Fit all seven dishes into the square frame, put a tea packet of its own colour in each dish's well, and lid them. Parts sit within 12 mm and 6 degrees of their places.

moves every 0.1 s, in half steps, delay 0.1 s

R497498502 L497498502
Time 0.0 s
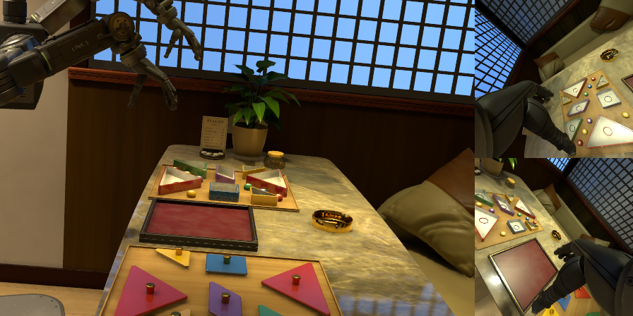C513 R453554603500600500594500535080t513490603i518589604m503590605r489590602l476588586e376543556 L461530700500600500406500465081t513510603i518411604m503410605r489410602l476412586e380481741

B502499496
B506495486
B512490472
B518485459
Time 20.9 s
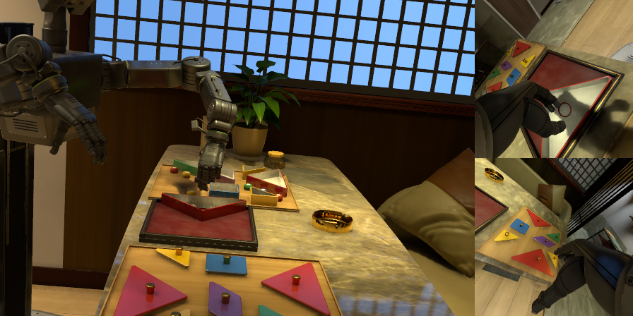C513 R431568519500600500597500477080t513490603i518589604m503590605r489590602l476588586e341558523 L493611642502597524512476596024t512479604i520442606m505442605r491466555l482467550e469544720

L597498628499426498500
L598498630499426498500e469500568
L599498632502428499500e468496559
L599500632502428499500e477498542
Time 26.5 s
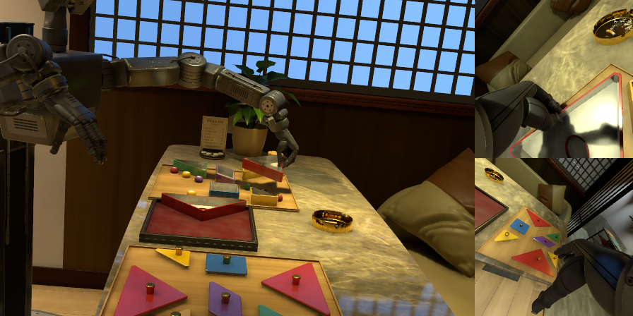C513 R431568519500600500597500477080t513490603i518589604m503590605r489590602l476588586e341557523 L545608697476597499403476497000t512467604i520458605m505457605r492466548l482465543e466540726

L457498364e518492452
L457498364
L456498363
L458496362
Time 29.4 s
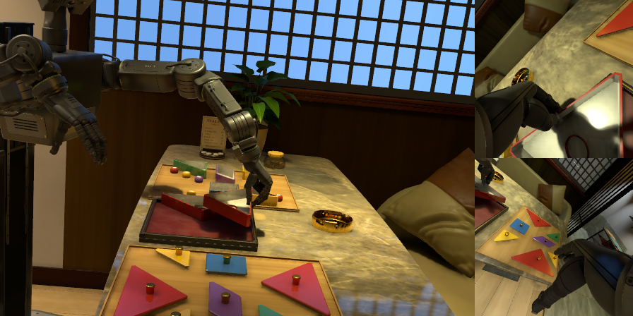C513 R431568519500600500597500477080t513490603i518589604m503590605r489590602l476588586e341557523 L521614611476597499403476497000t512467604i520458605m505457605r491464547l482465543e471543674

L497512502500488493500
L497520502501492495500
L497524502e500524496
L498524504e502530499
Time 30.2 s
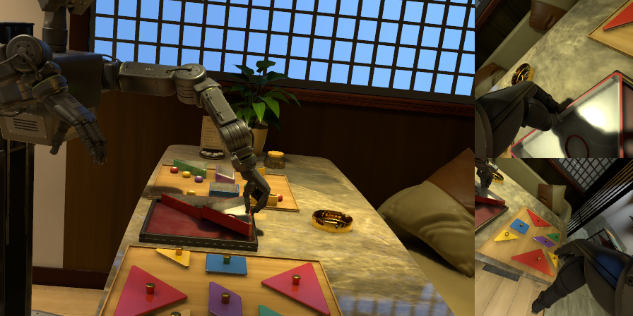C513 R431568519500600500597500477080t513490603i518589604m503590605r489590602l476588586e341557523 L521620612480598499402480491000t512467604i520458605m505457605r491464547l482465543e471547674

L498510504
L498516504
L500514507
L502512511
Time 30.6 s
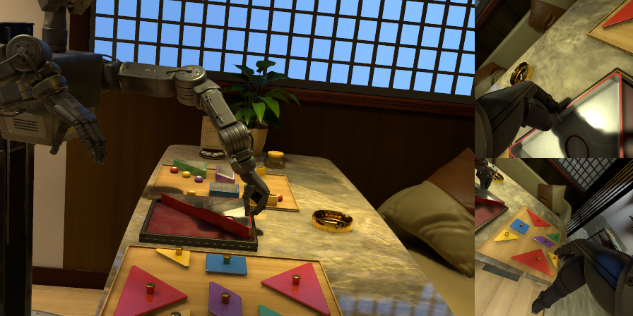C513 R431568519500600500597500477080t513490603i518589604m503590605r489590602l476588586e341557523 L521622612480598499402480491000t512467604i520458605m505457605r491464547l482465543e471549674

L503506512
L501504513t507462474i493522487m498518489
hold
hold
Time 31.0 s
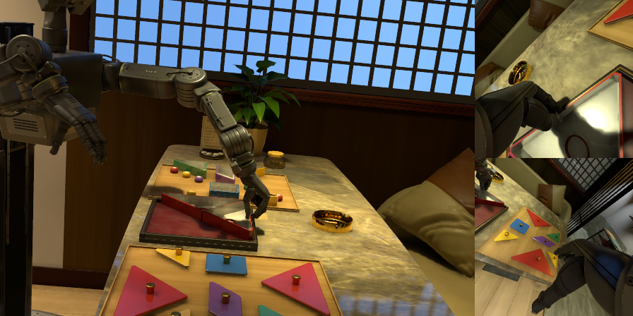C513 R431568519500600500597500477080t513490603i518589604m503590605r489590602l476588586e341557523 L521624613480598498402480491000t512467604i520458605m505457605r491464547l482465543e471550675

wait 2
L498498504t503478490i496512495m499510495
Lt500499500i500501500m500501500
Lt500501500i500499500m500499500
Lt500501499i500497500m500499499
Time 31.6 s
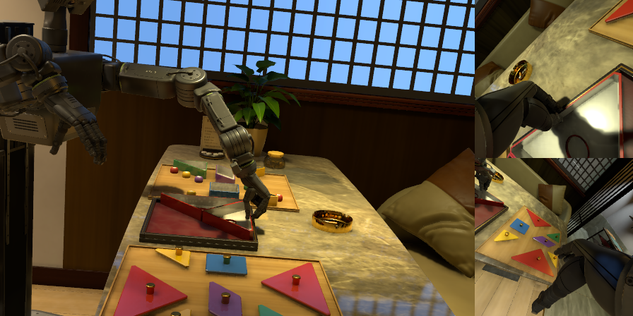C513 R431568519500600500597500477080t513490603i518589604m503590605r489590602l476588586e341557523 L521624613480598499402480491000t513469604i521457606m505456606r491464547l482465543e471550675

Lt500501499i500498499m500498499
Lt500502500i501494501m500497500
Lt500507500i501489499m500491500r500502502l500501501
Lt500511500i501482497m500489500r501503503l500502504
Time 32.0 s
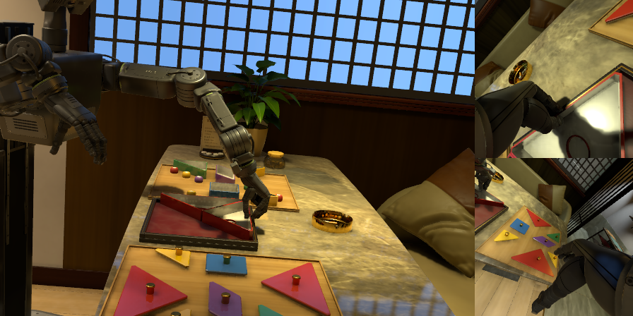C513 R431568519500600500597500477080t513490603i518589604m503590605r489590602l476588586e341557523 L521624614480598499402480491005t512471604i520455606m505453605r491464547l482465543e471550675

Lt500507500i500485499r500501505
Lt500503500i499494500r500500503
Lr500501503l500500501
Lr500500502l500500501
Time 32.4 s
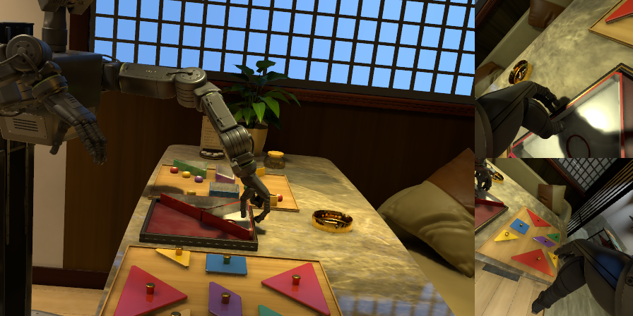C513 R431568519500600500597500477080t513490603i518589604m503590605r489590602l476588586e341557523 L521624614480598499402480491025t512480604i520440605m505443605r491466552l482467547e471550675

Li500501500r500500502l501500501
L499496503l501500501
L499494503r500500502l500500501
L498492504l500500502
L497486502
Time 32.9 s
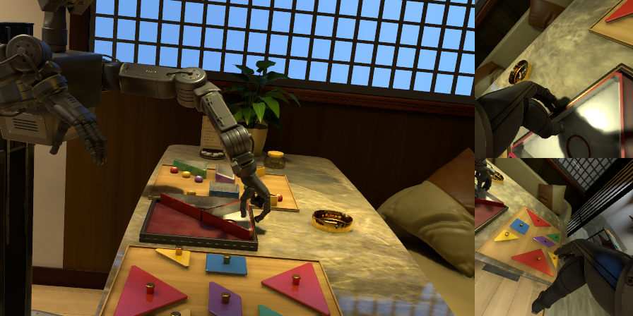C513 R431568519500600500597500477080t513490603i518589604m503590605r489590602l476588586e341557523 L521623614480598499402480491025t513480604i520442605m505443605r492467555l482467549e471550675

L497478502
L497464507
L497450518
L494448544499502498500
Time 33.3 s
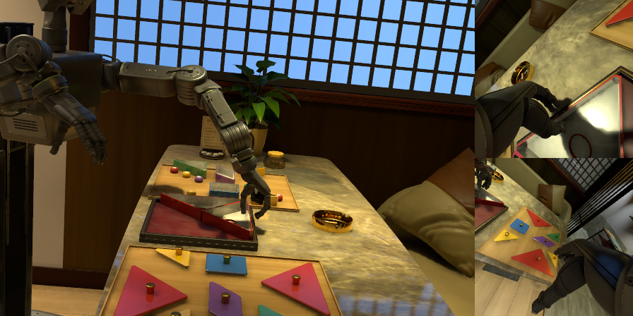C513 R431568519500600500597500477080t513490603i518589604m503590605r489590602l476588586e341557523 L521619614480598499402480491025t513480604i520442605m505443605r492467556l482467550e472546677

L489456579e509450584
L486470612499504498500e508454610
L484484636501504497500e501458628
L481492650501504497500e493470638
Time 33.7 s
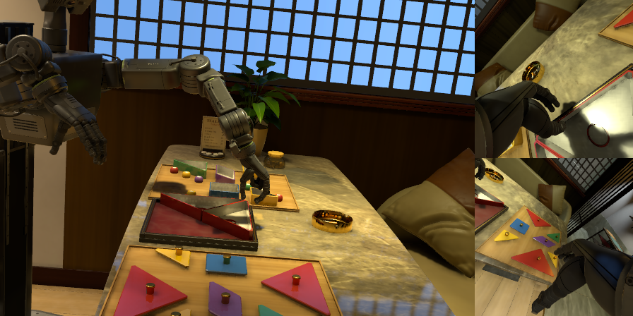C513 R431568519500600500597500477080t513490603i518589604m503590605r489590602l476588586e341557523 L520612627482598498402482492025t513480604i520442605m505443605r492467556l482467550e473538694

L479498653501504497500e482476640
L480500655501504497500e472484639
L479502653499506498500e461498643
L481504645e455518637
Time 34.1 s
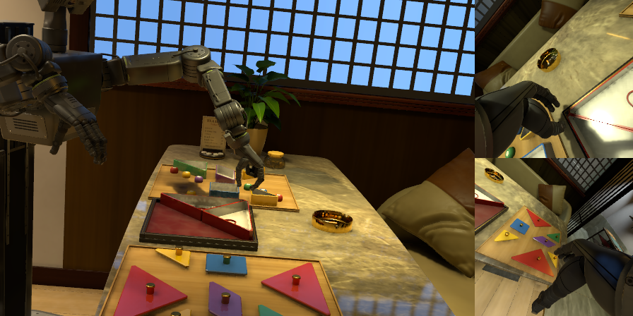C513 R431568519500600500597500477080t513490603i518589604m503590605r489590602l476588586e341557523 L517612652484599499401484495025t513480604i520442605m505443605r492467556l482467550e469535718

L482510633502504499500
L486518607502502499500
L488528577502502499500
L493532546e482528536
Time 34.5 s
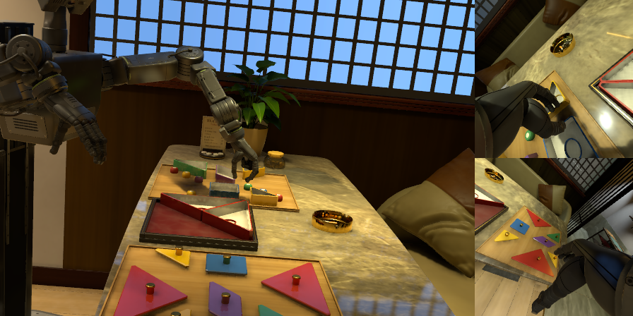C513 R431568520500600500597500477080t513490603i518589604m503590605r489590602l476588586e341557523 L514614673485599499401485497025t513480604i520442605m505443605r492467556l482467550e461539735

L496530524e493530519
L499522510e498524508
hold
hold
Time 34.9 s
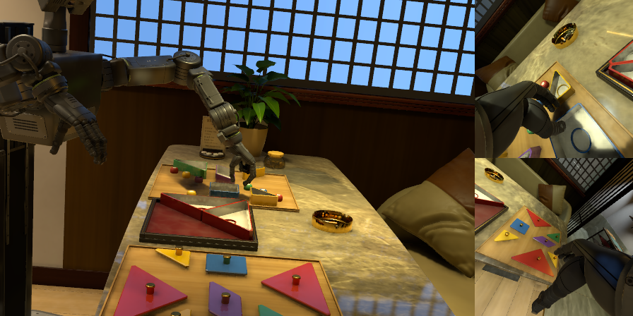C513 R431568519500600500597500477080t513490603i518589604m503590605r489590602l476588586e341558523 L514619677485599500401485497025t513480604i520442605m505443605r492467556l482467550e460543738

hold
hold
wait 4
L499508498t500496500i500505500m500505500
L501516497
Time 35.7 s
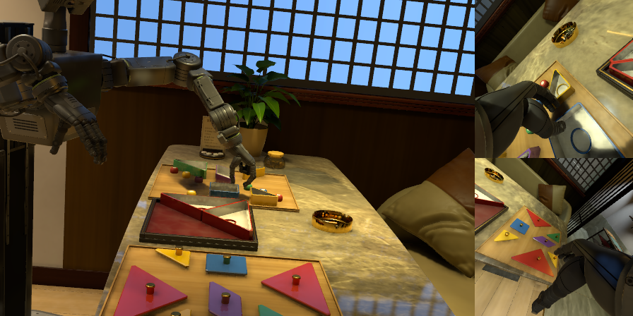C513 R431568519500600500597500477080t513490603i518589604m503590605r489590602l476588586e341558523 L514619677485599500401485497023t513479604i520443605m505444605r492467556l482467550e461543738

L499524498i500505500m500505500
L499528498499502498500t500497500i500505500m500505500
L497528499i500505500m500505500
L498522501t500497501i500505500m500505500
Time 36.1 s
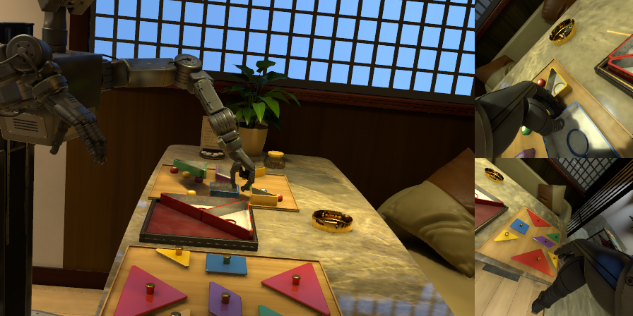C513 R431568519500600500597500477080t513490603i518589604m503590605r489590602l476588586e341558523 L514624677485599500401485498012t513475604i520450605m505451605r492467556l482467550e461546737

Lt500497501i500505500m500505500
Lt500496500i500505500m500505500
Lt500494500i500506500m500505500
L498500501t500494500m500500499
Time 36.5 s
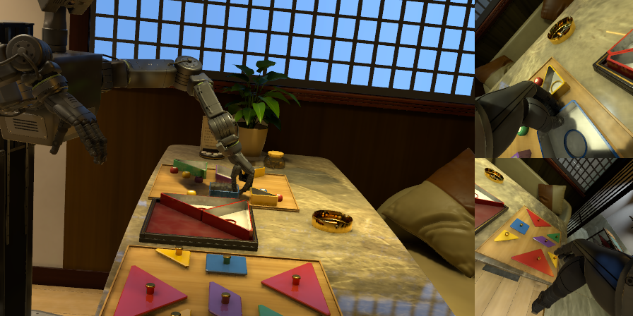C513 R431568519500600500597500477080t513490603i518589604m503590605r489590602l476588586e341558523 L514625677486599500401486498002t513471605i520456606m505456606r492467556l482467550e462547736

Lt500497499i499502499m500501499
Lt502483493i497508496m499509495r500500499l500500499
L498494501t504469483i495516492m498516491r500500497l501500498
L498484501t507460473i494521488m498520487
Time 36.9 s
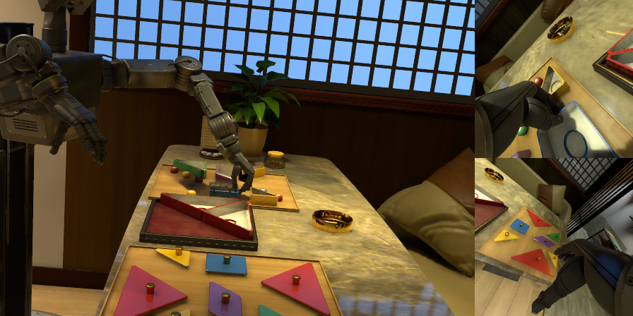C513 R431568519500600500597500477080t513490603i518589604m503590605r489590602l476588586e341558523 L514626677485599500401485498000t513468604i520458605m505458604r492467554l482467549e462547736

L498466501r500500497l501500498
L497450499i494521488l500500498
L497430490500502500500t506461473r500500498l500500498
L493420474500506500500r500500498l500500498e500464493
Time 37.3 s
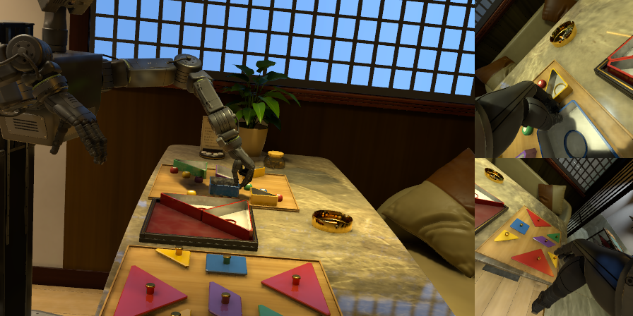C513 R431568519500600500597500477080t513490603i518589604m503590605r489590602l476588586e341558523 L514618676486599499401486498000t513467604i520458605m505458605r492467551l482467546e461544738

L488432437501516502500e515464467
L478452399501526502500r500500498l500499498e528466443
L473474371500532500500e540480420
L471486361500536500500e541490410
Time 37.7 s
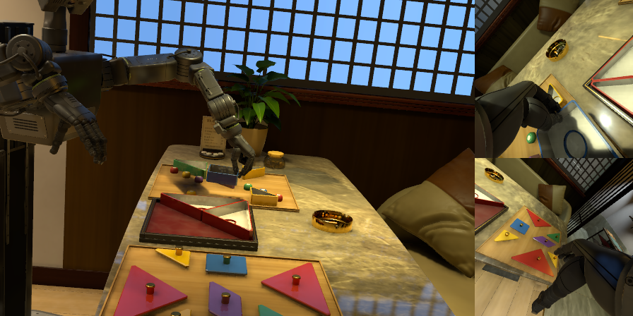C513 R431568519500600500597500477080t513490603i518589604m503590605r489590602l476588586e341557523 L511609662486599502402486510000t513467604i519458605m505458605r492467549l482466544e464538730

L470494359498536501500m498520486r500499499l500499499e540498401
L469496357498536501500e535500397
L468498358498536501500e530504395
L468498358500536500500e524508389
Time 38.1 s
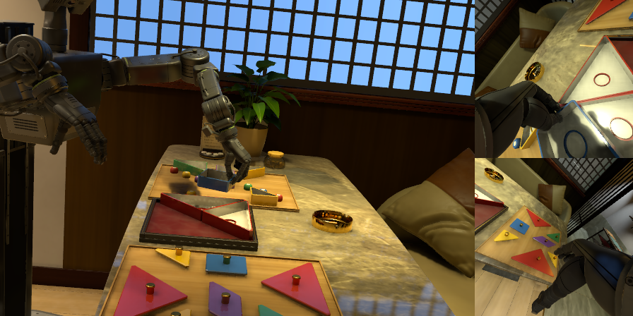C513 R431568519500600500597500477080t513490603i518589604m503590605r489590602l476588586e341557523 L507609638486599505406485530000t513467604i519458605m505458605r492466548l482465543e471538713

L469500360500536500500r500499499e517510389
L470498359497536499500e510510386
L470498359497536499500
L470498362497536499500
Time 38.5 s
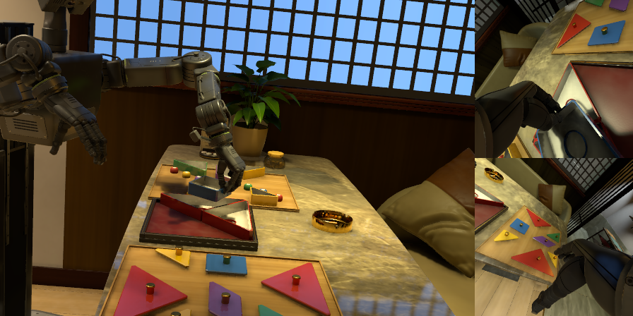C513 R431568519500600500597500477080t513490603i518589604m503590605r489590602l476588586e341557523 L502609614487599508414485550000t513467604i519458605m505458605r492465548l482465543e473539694

L473504374500534500500
L476508391498528501500
L480514414497522499500r499499499e487526424
L487518436497516499500e487522436
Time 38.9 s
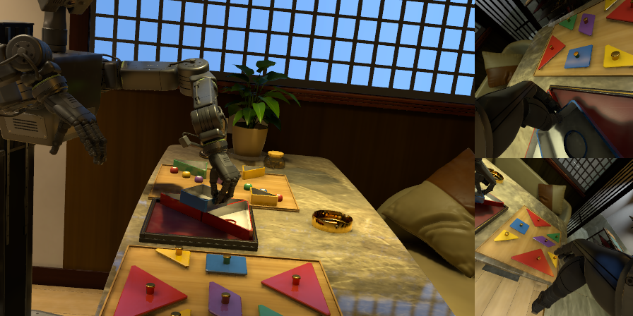C513 R431568519500600500597500477080t513490603i518589604m503590605r489590602l476588586e341557523 L498610594488599510425484564000t513467604i519458605m505458605r492465547l482465543e471544677

L492518460499512498500
L496516479
L498510492
hold
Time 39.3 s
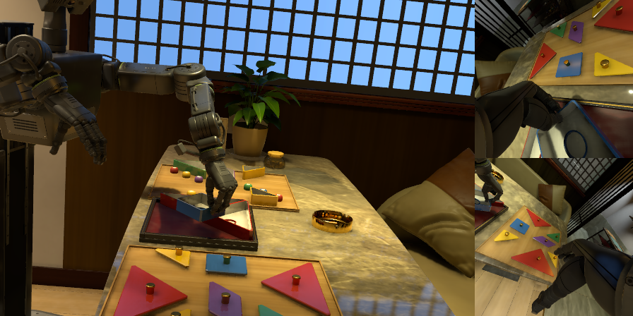C513 R431568519500600500597500477080t513490603i518589604m503590605r489590602l476588586e341557523 L497613588489599510428485568000t513467604i519458605m505458605r491464547l482465543e470546672

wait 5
L498496504
hold
hold
hold
L498502501498502497500
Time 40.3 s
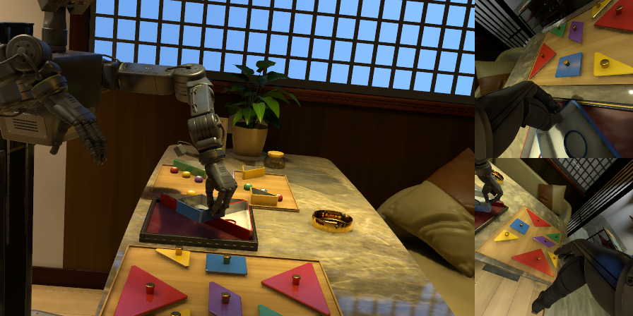C513 R431568519500600500597500477080t513490603i518589604m503590605r489590602l476588586e341557523 L497613588489599510428485568000t513467604i519458605m505458605r491464547l482465543e470547672

L497508499497504495500
L496516500497504495500t506462474i494520489
L496522500
L498526504
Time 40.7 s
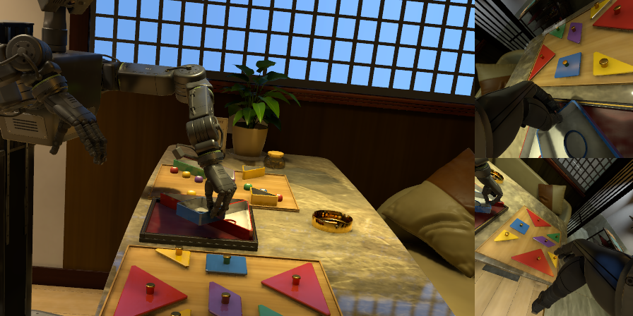C513 R431568519500600500597500477080t513490603i518589604m503590605r489590602l476588586e341557523 L497616588492599509429488569000t513467604i520458605m505458605r491464547l482465543e470548672

L498526504
L499522503
L499518503
L499518503
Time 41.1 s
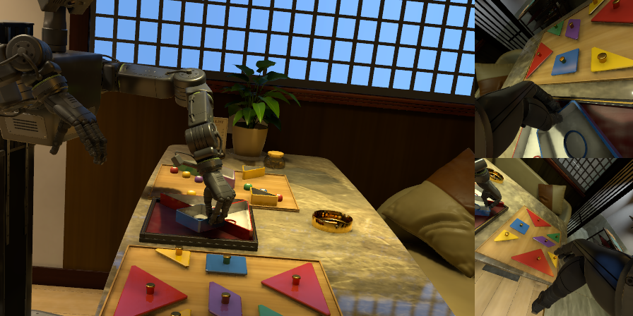C513 R431568519500600500597500477080t513490603i518589604m503590605r489590602l476588586e341557523 L497620588492599509429488569000t513467604i520458605m505458605r491464547l482465543e470550672

L499520503
L500518504
L501514506
hold
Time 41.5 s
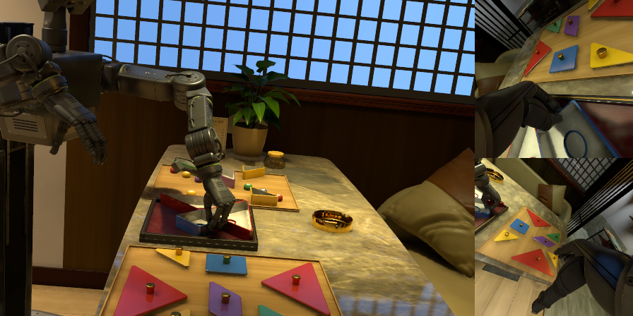C513 R431568519500600500597500477080t513490603i518589604m503590605r489590602l476588586e341557523 L497624588492599509429488569000t513467604i520458605m505458605r491464547l482465543e470553672

hold
hold
L499500503t503469483i495515492m498515490
Lt501489496i498505498m500506497
L499498503t500501500i500499500m500499500
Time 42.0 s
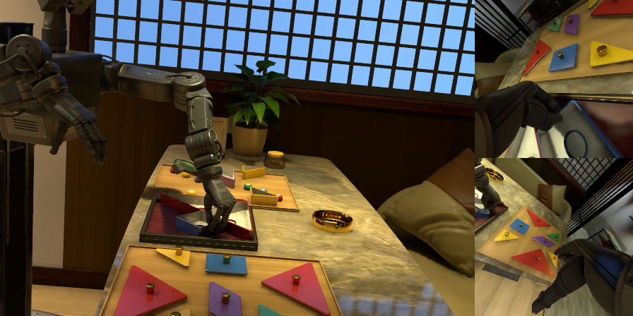C513 R431568519500600500597500477080t513490603i518589604m503590605r489590602l476588586e341557523 L497624588492599509429488569000t513468604i520458605m505458605r491464547l482465543e470553672

Lt500501500i500499500
Lt500501500i500498500m499498500
Lt500501500i500498500m500498500
Lt500504499i500492500m500493500r500501501l500500501
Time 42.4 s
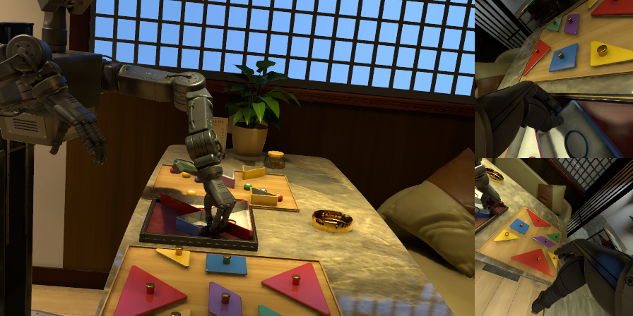C513 R431568519500600500597500477080t513490603i518589604m503590605r489590602l476588586e341557523 L497624589492599509429488569002t513471605i520456605m505456605r491464547l482465543e470553672

Lt500510500i500488500m500488501r501502503l500501503
Lt500508500i500489500m500489500r500501505
Li500493500m500493500l501502503
Lt500501500r500500502l501501503
